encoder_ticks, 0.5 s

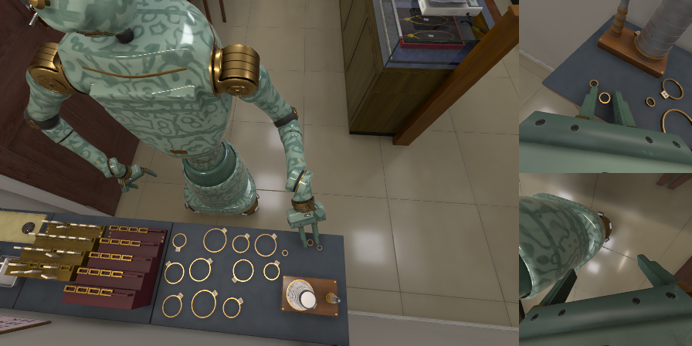R joints 6 55 -73 85 -138 31 0, 127 -320 546, -10 23 -97, 48 -84 -25, 110. L joints -12 24 22 122 38 -70 -147, 431 466 867, 73 24 -64, 31 -95 0, 28. Torso joints 327. Base. Camera 539 338 1650, -40 -6 -92, -6 100 -4
2115,2669,1219,3012,475,2400,2046,110,1916,2317,2300,3432,2477,1251,380,28,327,0,0,2048

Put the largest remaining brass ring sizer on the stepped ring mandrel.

2115,2669,1219,3011,476,2400,2046,110,1919,2312,2298,3431,2470,1248,383,22,327,0,0,2048
